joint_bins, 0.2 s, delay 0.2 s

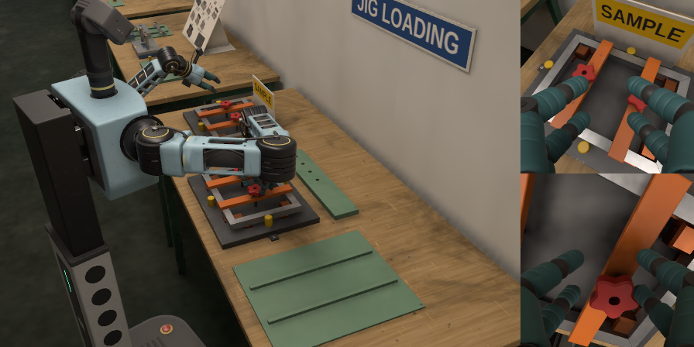R joints 88 50 -98 119 -96 82 -31, 406 -157 80, 1 0 -100, 18 -98 0, 43, tips 19 -27 131, 19 33 132, -19 32 132, -19 -34 132. L joints 20 42 -6 124 -154 88 -57, 555 330 206, 75 13 -65, 17 -99 0, 31, tips 19 24 131, 19 -24 131, -19 -24 131, -19 27 131. Torso joints 723. Base. Camera -355 -1258 966, 48 69 -54, 80 -59 -4

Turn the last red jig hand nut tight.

128 128 128 127 128 128 128 102 128 128 128 128 128 128 128 128 128 128 128 128 128 128 128 127 128 128 128 71 128 128 128 128 128 128 128 128 128 128 128 128 128 128 128 128
